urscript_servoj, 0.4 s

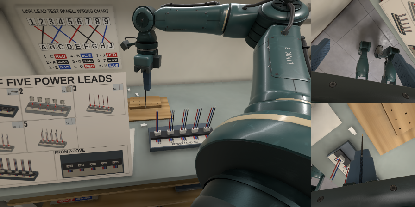R joints -35 124 45 100 117 -89 0, 435 -334 175, 1 1 -100, 53 -85 0, 1. L joints 140 38 -120 85 -53 98 -141, 460 233 269, 0 0 -100, 0 -100 0, 110. Torso joints 260. Base. Head -43 35. Camera 94 -60 405, 60 -55 -58, -68 -73 0
servoj([-0.6181, 2.1570, 0.7862, 1.7416, 2.0485, -1.5473, -0.0068]) # right
rq_move(252) # right
servoj([2.4409, 0.6665, -2.0908, 1.4824, -0.9296, 1.7139, -2.4567]) # left
rq_move(0) # left
set_torso([0.260])
set_base([0.000, 0.000, 0.0000])
set_head([-0.7456, 0.6132])

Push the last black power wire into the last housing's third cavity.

servoj([-0.4076, 1.9981, 0.7581, 2.0917, 2.0638, -1.6216, 0.2149]) # right
rq_move(254) # right
